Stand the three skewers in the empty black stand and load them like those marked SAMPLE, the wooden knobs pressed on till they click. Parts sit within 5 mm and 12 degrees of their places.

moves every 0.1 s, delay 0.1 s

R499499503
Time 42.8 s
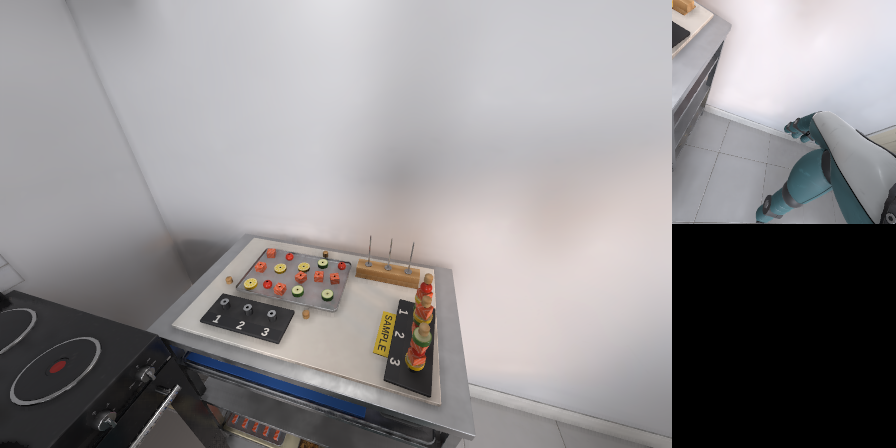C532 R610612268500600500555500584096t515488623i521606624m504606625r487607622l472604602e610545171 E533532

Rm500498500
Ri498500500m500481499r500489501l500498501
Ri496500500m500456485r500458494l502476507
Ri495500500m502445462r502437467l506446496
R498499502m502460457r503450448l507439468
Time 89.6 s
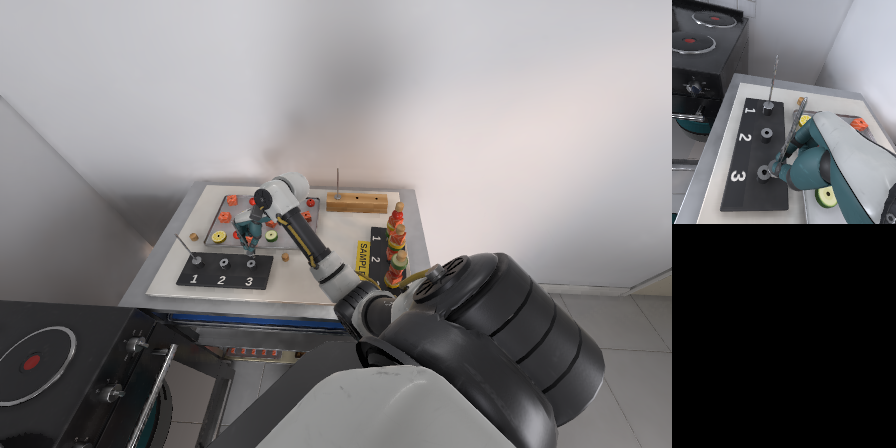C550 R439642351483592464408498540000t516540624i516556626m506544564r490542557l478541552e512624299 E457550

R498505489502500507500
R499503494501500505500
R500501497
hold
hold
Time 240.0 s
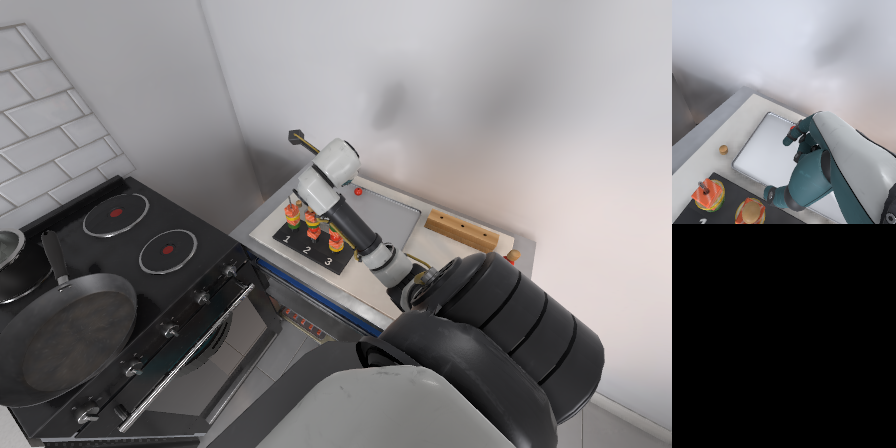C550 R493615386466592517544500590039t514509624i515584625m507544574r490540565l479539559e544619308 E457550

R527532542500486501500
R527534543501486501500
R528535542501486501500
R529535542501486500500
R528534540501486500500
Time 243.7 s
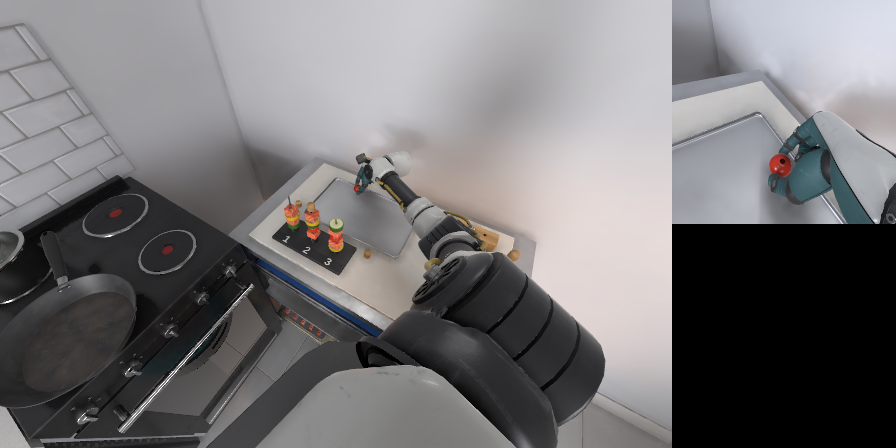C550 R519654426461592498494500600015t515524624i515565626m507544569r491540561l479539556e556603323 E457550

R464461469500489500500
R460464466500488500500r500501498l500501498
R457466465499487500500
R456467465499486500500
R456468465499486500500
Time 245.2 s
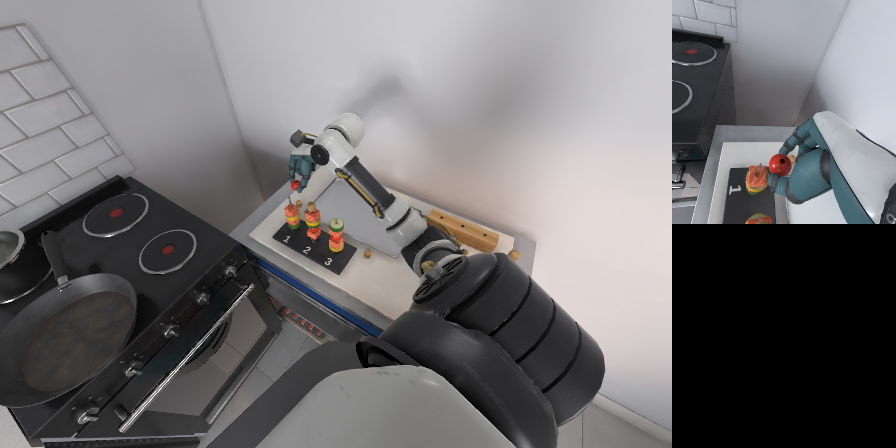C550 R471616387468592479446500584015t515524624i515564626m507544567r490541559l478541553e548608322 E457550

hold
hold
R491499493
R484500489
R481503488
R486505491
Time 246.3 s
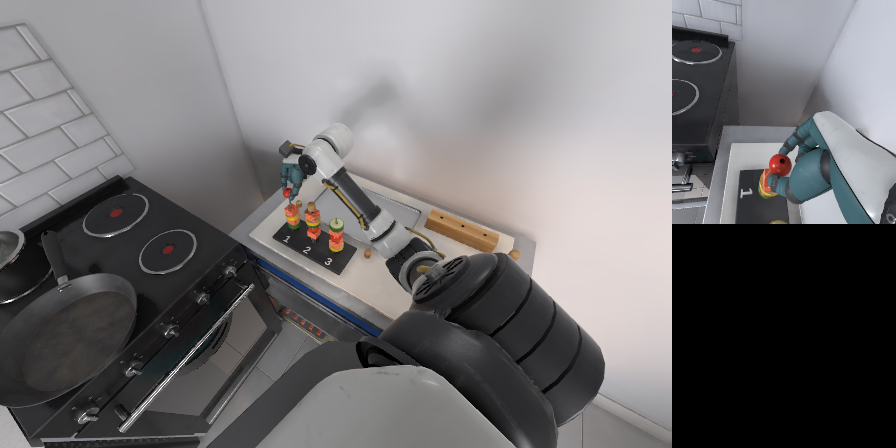C550 R465620384468592479446501584015t515524624i515564626m507544567r490541559l478541553e540613318 E457550

R500524498
R500523498
R499518498
R499508499
hold
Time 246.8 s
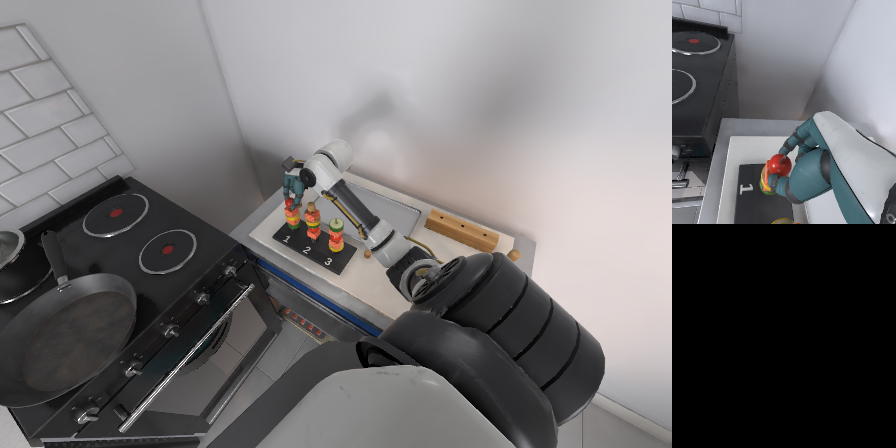C550 R465630383468592478446501584015t515524624i515564626m507544567r490541559l478541553e540616314 E457550

hold
hold
R500497499t500504499i500496499
R500496499t500501500i500499500
R500495499t500498500i500502500
R500493500t500496500i500504500
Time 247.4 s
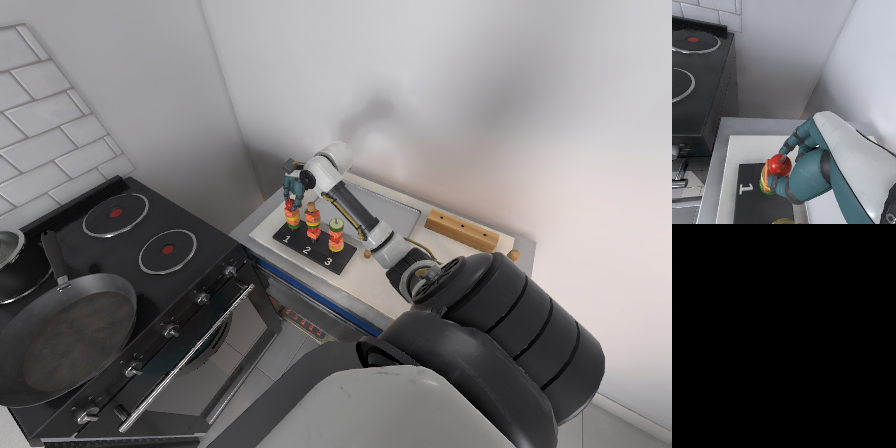C550 R465631384468592479446501584016t515524624i515565626m507544567r490541559l478541553e540617314 E457550

R503487504500500501500t500490500i500513500m500500502r500500502l500500501
R506482510499500502500t500489500i500514500r500499504l500499504
R511487519498501503500t500494500i500509500m499500505r500499504
R513498527498501504500t500499500m499500505r500499505l501499504
R511517535497502505500r500500502
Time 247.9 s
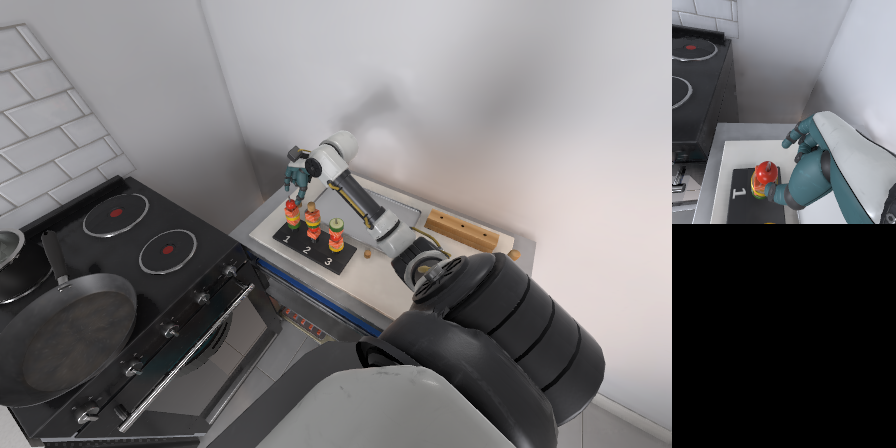C550 R468626389465591477446501584033t515513625i515579626m506544571r490540563l478540557e543613318 E457550

R506531539497503507500m500500502r500500502
R499542540496504507500l500500501
R495544538496505507500r500500501
R493541534497504506500
R494536529498504506500
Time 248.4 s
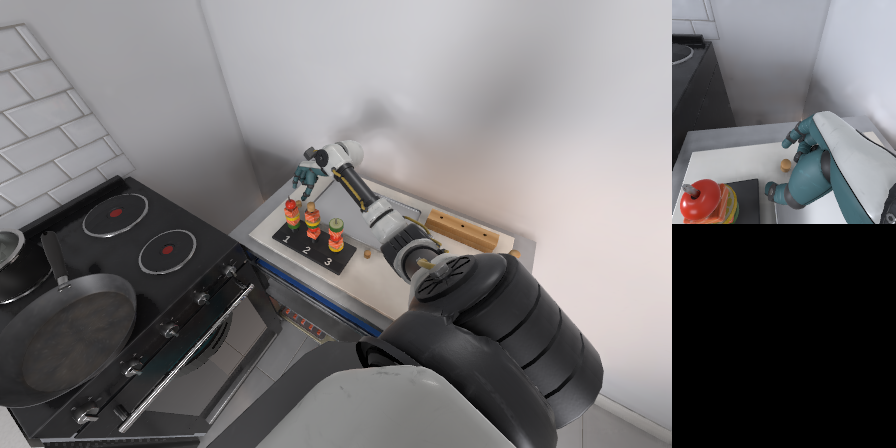C550 R469642407455585474451501587032t515514625i515579626m506544574r490540565l479539559e537609324 E457550

R495527521499503504500
R497518513499502503500
R498508505
R499502501
hold
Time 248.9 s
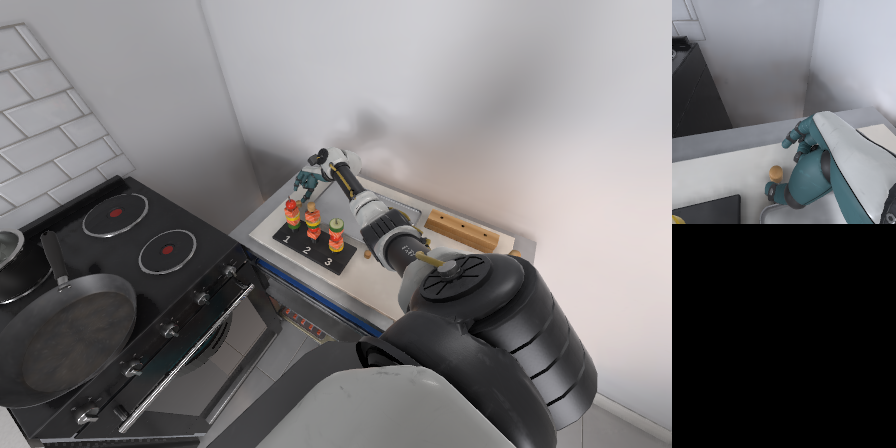C550 R468652415449582473453500588032t515514625i515579626m506544574r490540566l479539559e526603329 E457550

hold
R498505497t500505500i500495500
R496512496
R495518495500501499500t500505500i500494500
R496518496t500504500i500494500
R498516497t500504500i500493500
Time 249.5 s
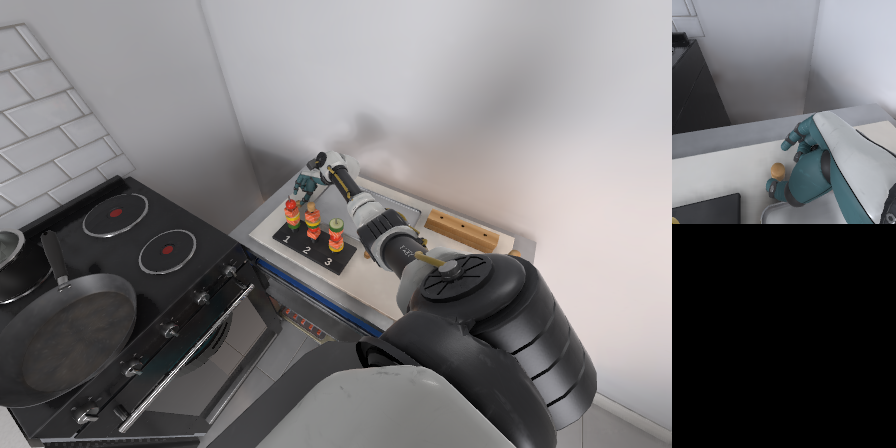C550 R466656414449582473454500589025t515518625i515575626m506543574r490540566l479539559e524603329 E457550

R500511498t500504500i500493500
R500505498t500505500i500493500
R500501498t500505500i500493500
Rt500505500i501493500
Rt500505500i501493500
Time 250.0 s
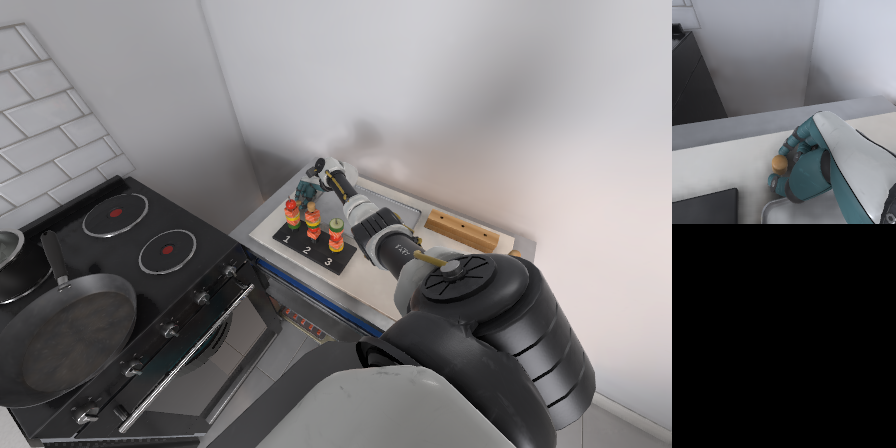C550 R466662414449582474454500589014t515525625i515564626m506543574r490540566l479539559e521603330 E457550

Rt500506500i501493500
Rt500504499i500495498
Rt501508497i501491496m500500498r500500498l500500498
Rt501510497i502490496m500500497r500500497l501500497
Rt501512497i502490497m500500497
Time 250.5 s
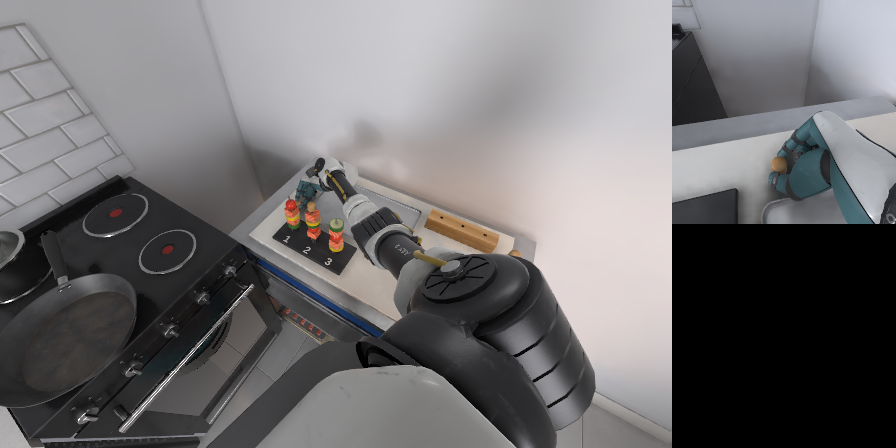C550 R466662414449582474454500589010t515527625i516560626m506544574r490540565l479539559e521602330 E457550

Rt501511498m500500497r500500497l501501497
Rm500500497r500500497
R501497497
Rm500500497r499500497l500500498
hold
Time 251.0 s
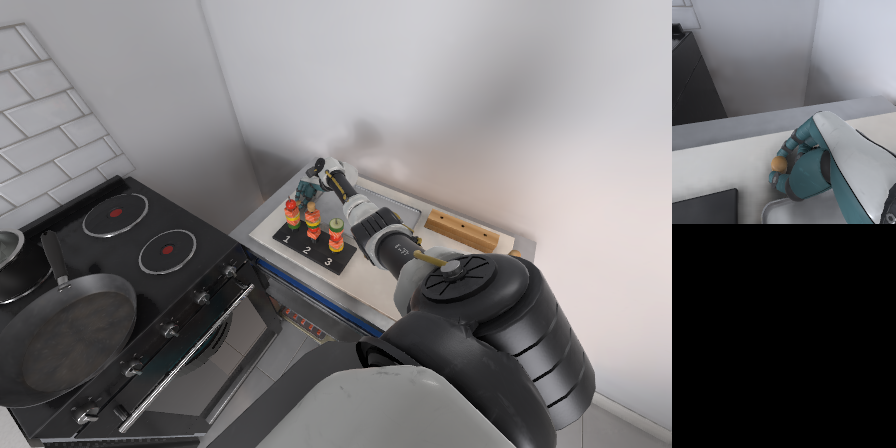C550 R466662414449582474454500589009t515528625i516560626m506544569r491540560l479540555e521603330 E457550

Rm500500497r500501497l500500498
hold
Rm500500497l500501498
R500493498
R500485498m500501498r499501499
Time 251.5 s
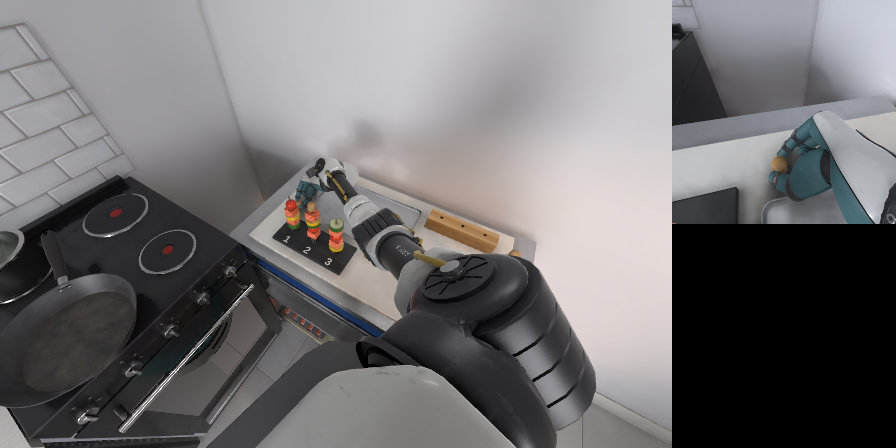C550 R466662414449582474454500589009t515528625i516560626m506544564r491541557l479541552e521603330 E457550

R501472494500497500500
R502459487500492500500
R503450479500487500500r500502499l500501500
R503447473500483500500
R503446470500481500500
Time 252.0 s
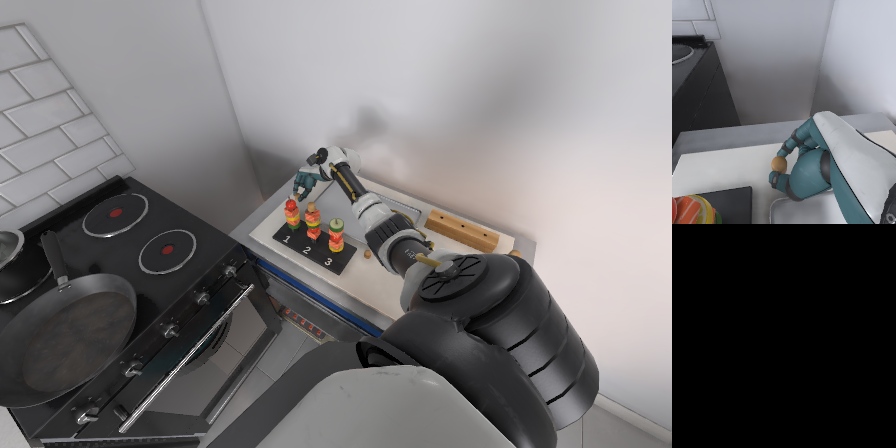C550 R467647409453582469445500584009t515528625i516560626m506545563r490543556l478542551e528605328 E457550

R503447468500480501500
R503448467500480501500
R503450466499479501500
R502456469499481500500
R501465474499485500500
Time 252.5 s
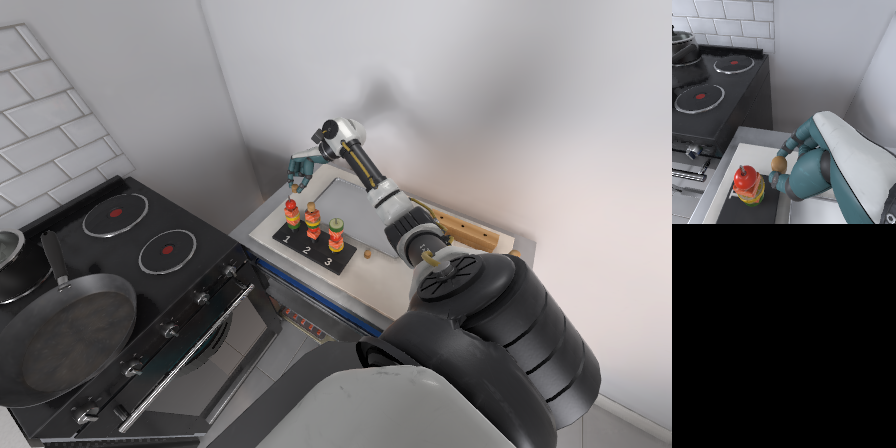C550 R469624394464582456422500563009t515528625i516560626m506545563r490543556l478542551e539602330 E457550

R500477482500490500500
R500488490
hold
hold
hold
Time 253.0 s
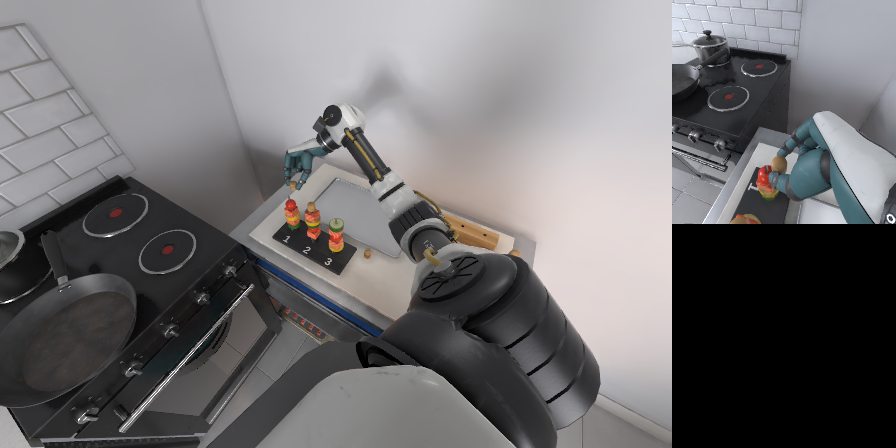C550 R469617388470582452415500553009t515528625i516560626m506545563r490543556l478542551e541600331 E457550

hold
R499498498t502510497i501490497
R499499498
hold
hold
hold
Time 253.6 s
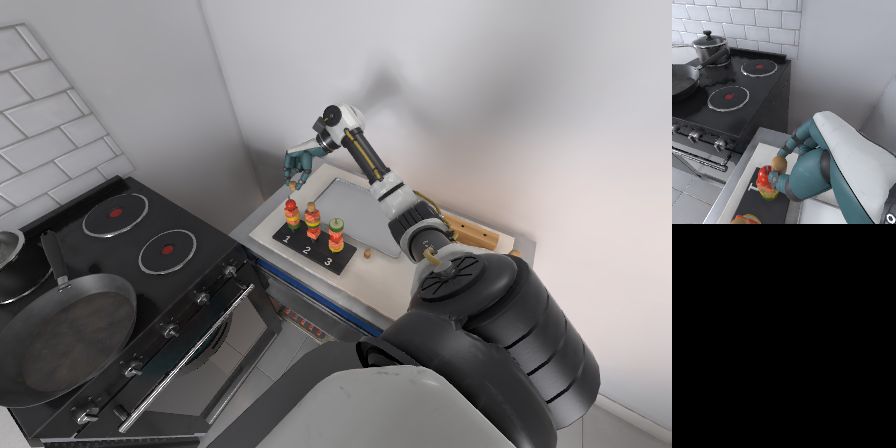C550 R469617388470582452415500553009t516528624i516560626m506545563r490543556l478542551e540600331 E457550

R494499492
R490499486
R489502484
R493504488
R497507494
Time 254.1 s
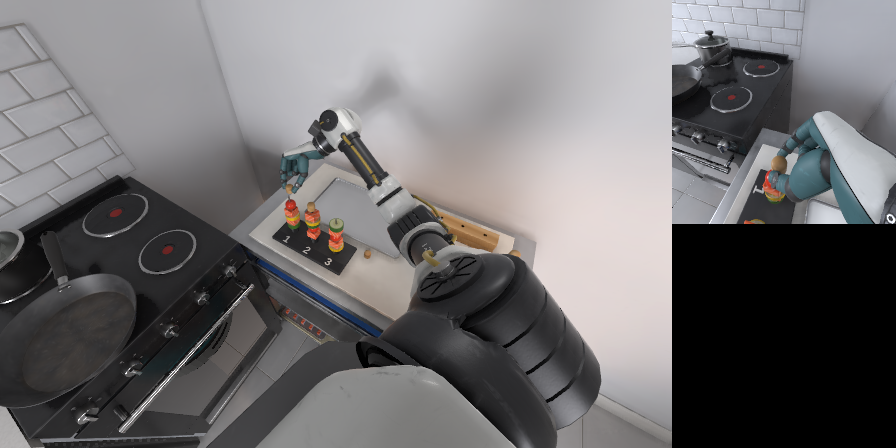C550 R466617385470582452415500553009t516528624i516560626m506545563r490543556l478542551e540602330 E457550

R499508497
R500508499
R499506499
R499503499
hold
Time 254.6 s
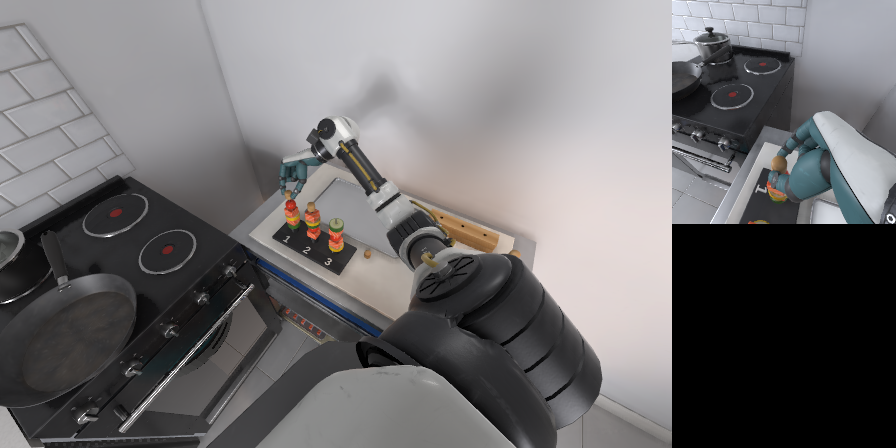C550 R465622384470582452415500553009t516528624i516560626m506545563r490543556l478542551e540604328 E457550

R500498498
hold
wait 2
R500497499t500508499i501492498
R500496499t500503499i500497499
R500495499t500499500i500501500
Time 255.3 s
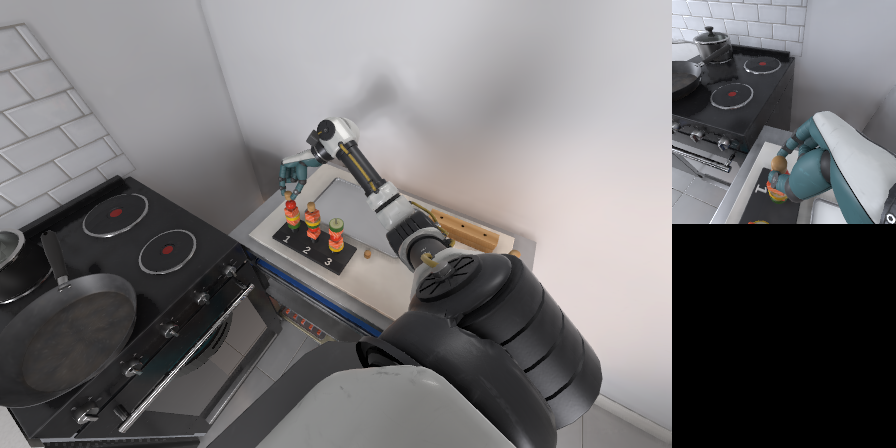C550 R465622384470582452415500553009t516528624i516560626m506545563r490543556l478542551e540604328 E457550

R501493499t500497500i500503500
R504486501500499500500t501495500i500505500
R510480504500497500500t500484500i500520499m500498503r500498504l501498503
R522481506501494500500t499488500i499517499m500497505r500499503l500499503
R534490505502491499500t499494500m500499509r500498506l500499504
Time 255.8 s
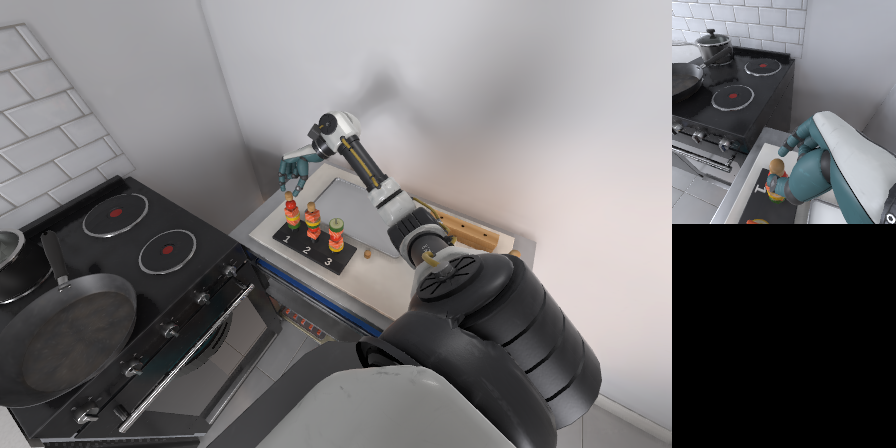C550 R467618385470582451415500552021t516521625i516568626m506544564r490543557l478542552e541602330 E457550

R545505498502488499500i500502500m500500506l500499502
R551518490502487499500m500501505r500500504l501498504
R552528483502486499500m500501503r500500502
R550532479502486500500r500500502l501499503
R548534477502486500500r500500502
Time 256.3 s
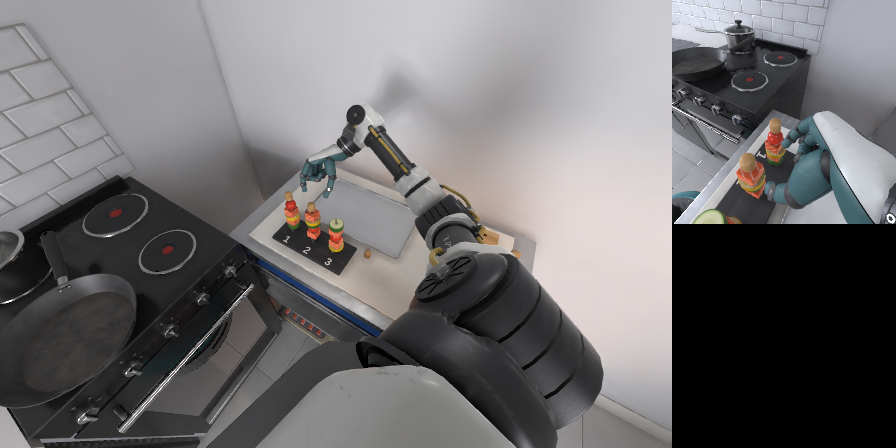C550 R487622383481584450407500536032t515514625i515579625m506543573r490541563l479539558e555595330 E457550

R547535477502486499500r500500502
R546535476502486499500r500499501
R545536475502486499500r500499501
R543537472502486500500
R538536469502486500500
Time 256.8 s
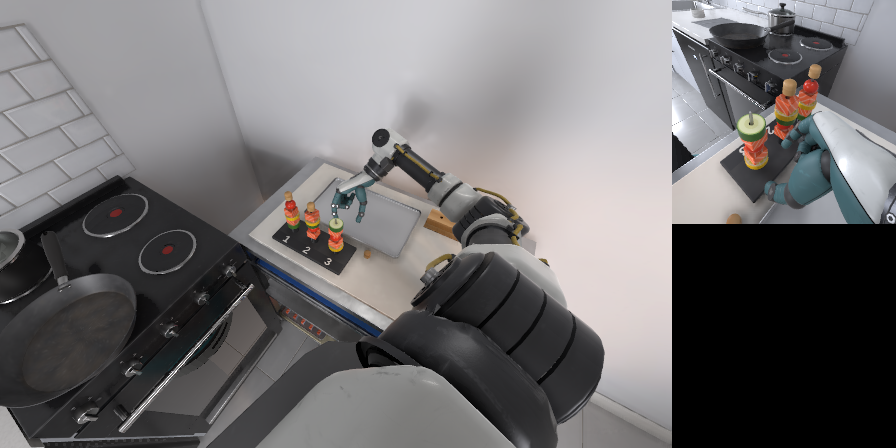C550 R509639373493586449401499514032t515514625i515579625m506544574r490540566l479539559e571590324 E457550

R530530471502487500500
R520521476502490499500
R510511486
hold
hold
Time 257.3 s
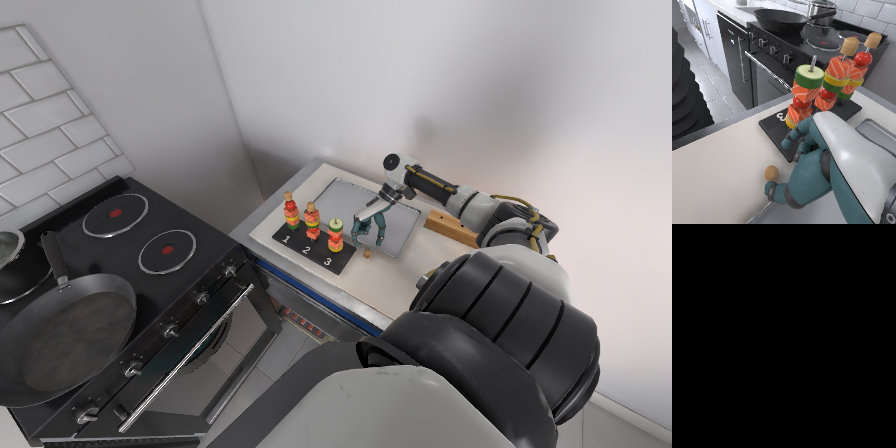C550 R523652361502587451400500496032t515514625i515579625m506544574r490540566l479539559e578588320 E457550

hold
hold
hold
R499499499
hold
hold
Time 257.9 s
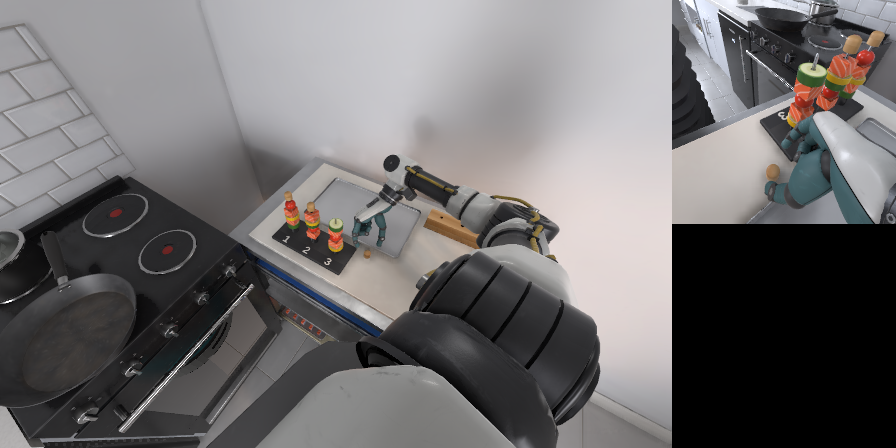C550 R523652361502587451400500496032t515514625i515579625m506544574r490540566l479539559e578588320 E457550

hold
R499505497500499500500t500505500i500495500
R499512494
R499517493t500505500i500495500
R500518494t500504500i500495500
R500516496t500504500i500495500
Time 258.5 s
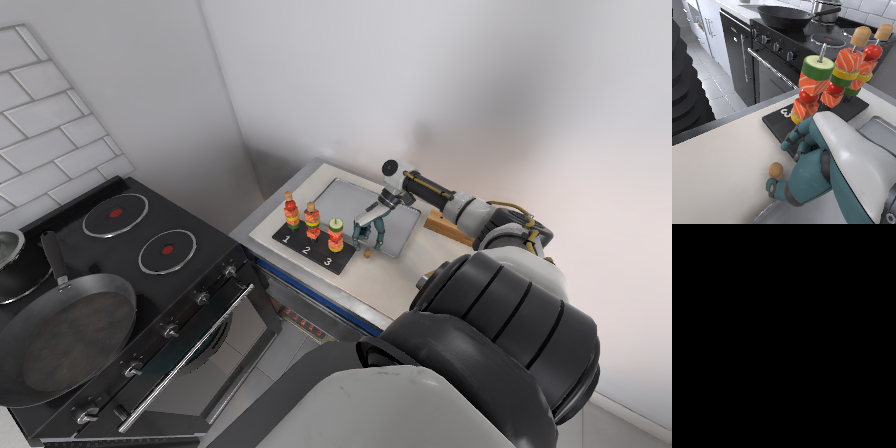C550 R523656360502587451400500495025t515519625i515574626m506544574r490540566l479539559e577591318 E457550

R499513498t500504500i500495500
R499507499t500505500i500495500
Rt500505500i500495500
Rt500505500i500495500
Rt500505500i500494500
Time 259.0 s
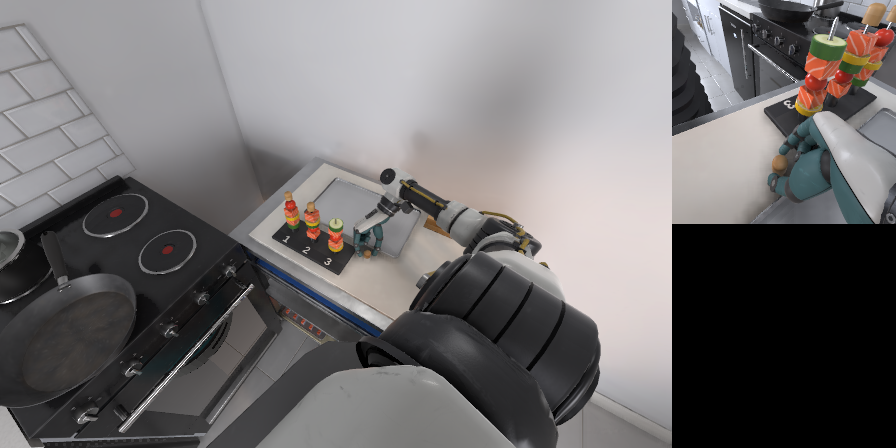C550 R523662359502587451400500495015t515525625i516567626m506544574r490540566l479539559e574596317 E457550

Rt500505500i500494500
Rt499505500i500494500
Rt500504499i501495499
Rt500508497i501492497m500500497r500500497l500501498
Rt500509497i501491497l501500497
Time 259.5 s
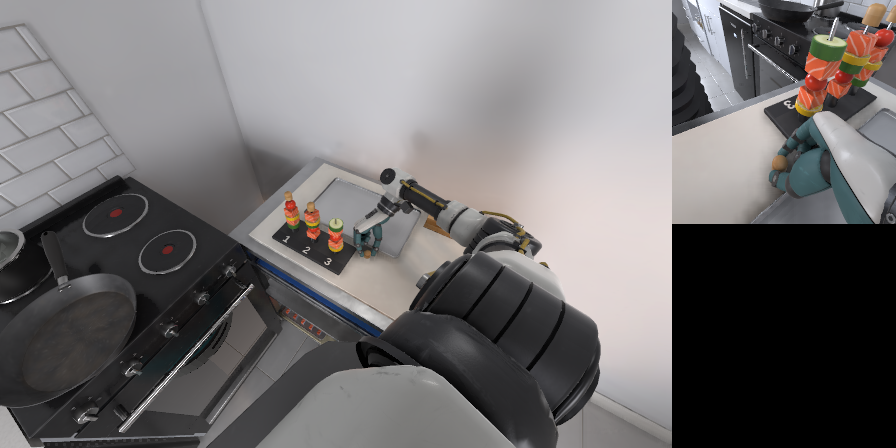C550 R523662359502587451400500495009t515529625i515562626m506544574r490540566l479539559e574596317 E457550

R499493500t501512497i502489497m500500497r500500497l501500497
R499483500i502490497m500500497r500500497l501500497
R497468503m500500497r500500497
R494454507501501500500
R489445511m500500497r500500497l500500498
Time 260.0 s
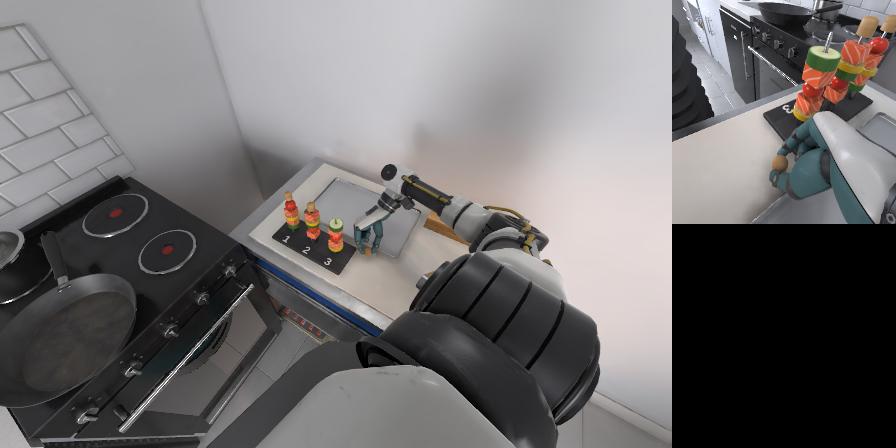C550 R522657360502587451400500495008t515530625i516561626m507544569r490540561l479539555e577592318 E457550

R486441513500501500500
R481442514
R477443515m500500497r500501498l500501499
R469447512
R460454508
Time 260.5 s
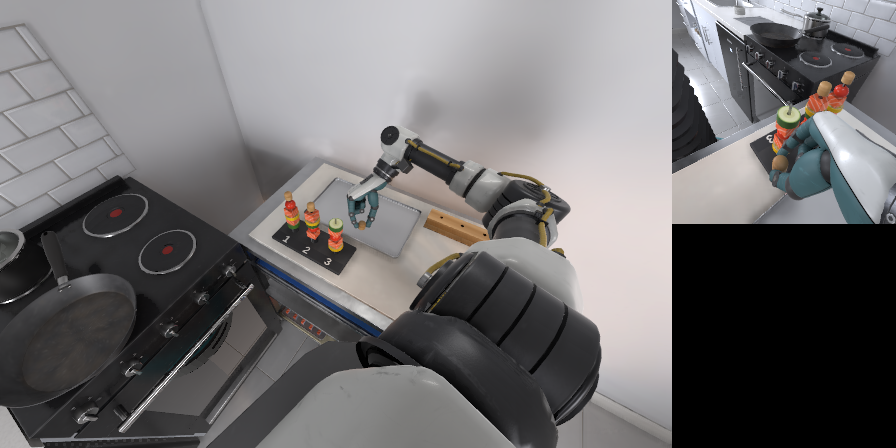C550 R516632366502588452400500496008t515530625i516561626m507544566r491540558l479539553e578579325 E457550

R458466503m500501498r499501499l500501499
R462477499500499500500
R474487496
R486494496r500501499l500501499
hold
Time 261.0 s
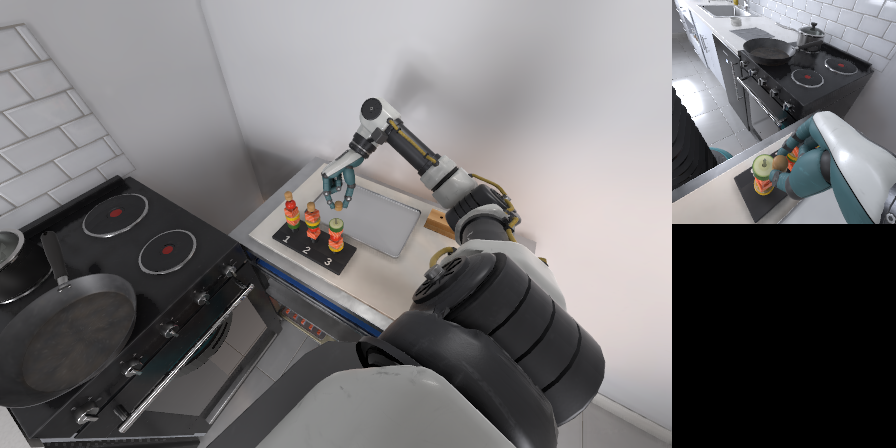C550 R499617368502588452400500495008t515530625i516561626m507545563r490541557l478541551e566588330 E457550

hold
hold
hold
hold
hold
R500499498t503511497r500501500
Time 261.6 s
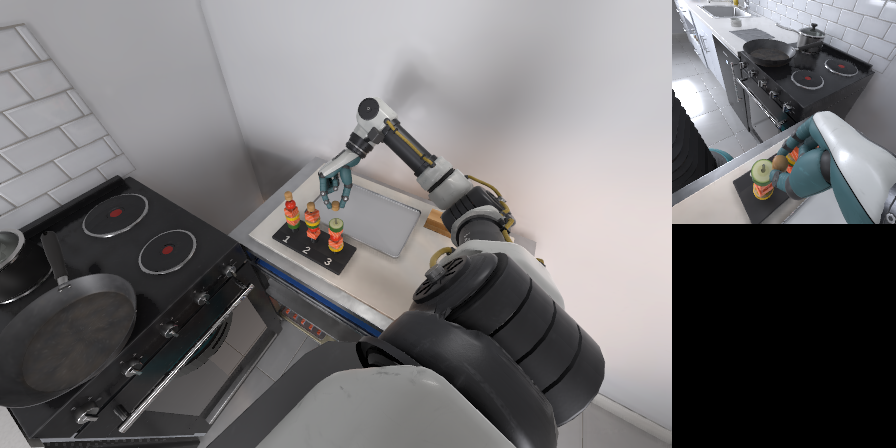C550 R498617368502588452400500495008t515530625i516561626m507545563r490542556l478542551e565588330 E457550

hold
hold
hold
R500499491t500511497
R500500483
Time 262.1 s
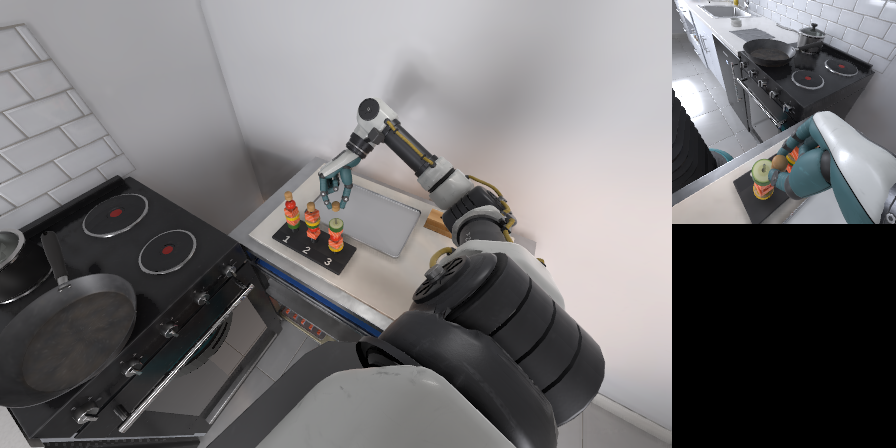C550 R498617368502588452400500495008t517530625i516561626m507545563r490543556l478542550e565588330 E457550

R500503481
R500505485
R499507492
R499507497
R499508500
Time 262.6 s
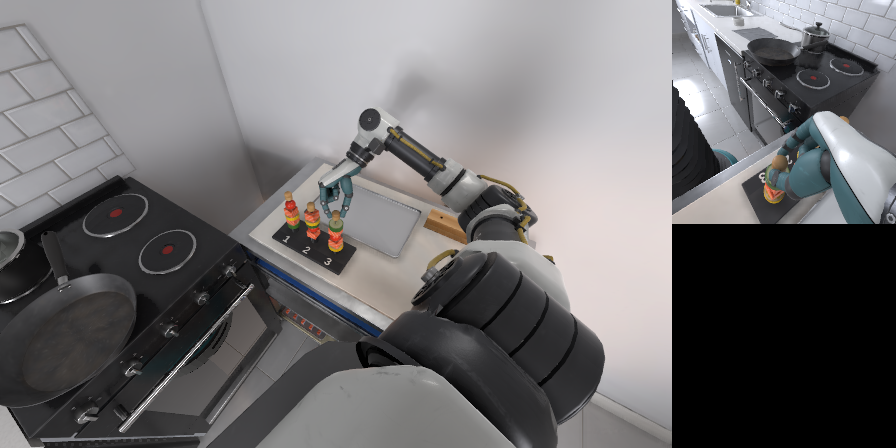C550 R498619362502588452400500495008t516530625i516561626m507545563r490543556l478542550e571585327 E457550

R500507500
R499504499
hold
hold
hold
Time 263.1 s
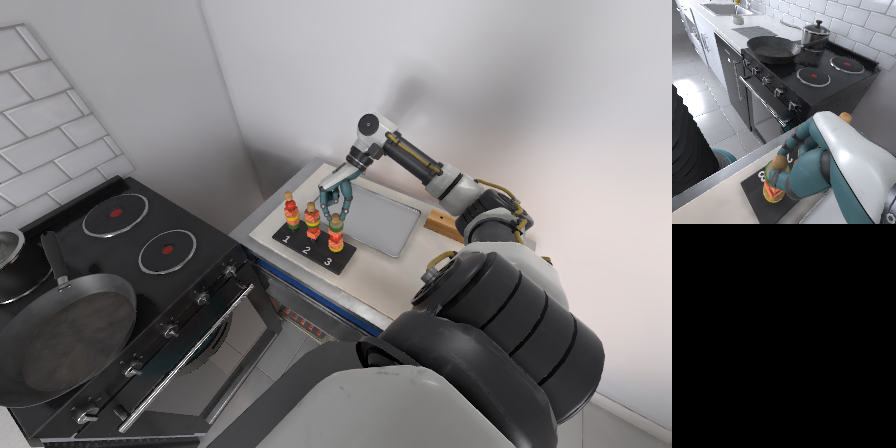C550 R498622362502588452400500495008t516530625i516561626m507545563r490543556l478542550e570587327 E457550

R500497499t500508498i500492498
R500496499t500503499i500497499
R500495499t500499500i500501500
R499494500500501500500t500497500i500503500
R497489504501504501500t500495500i500505500
R494484509502508501500t500491500i500510500m500499505r500498504l500498504
